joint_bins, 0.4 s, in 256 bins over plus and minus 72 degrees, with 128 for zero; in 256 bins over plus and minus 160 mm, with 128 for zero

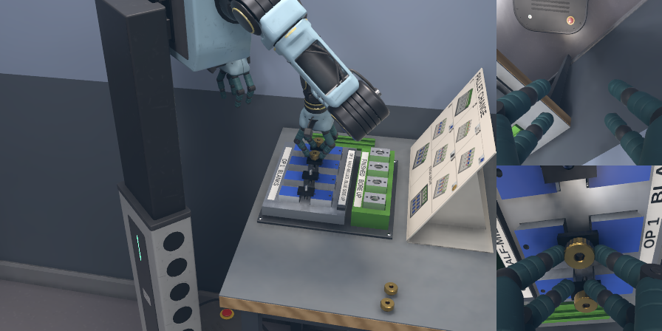R joints 29 42 -77 115 33 -75 -56, 318 -102 49, 10 9 -99, -63 78 0, 22, tips 18 -19 131, 19 20 131, -19 12 129, -19 -12 129. L joints -15 43 -33 137 24 -97 -35, 242 182 104, 0 0 -100, -8 100 0, 52, tips 19 34 131, 19 -34 131, -19 -34 131, -19 34 131. Torso joints 938. Base. Camera -548 -1219 922, 42 72 -55, 85 -52 -3

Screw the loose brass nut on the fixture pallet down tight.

111 119 146 126 114 110 203 16 128 128 128 128 128 128 128 128 128 128 128 128 128 128 128 128 128 128 128 118 128 128 128 128 128 128 128 128 128 128 128 128 128 128 128 128
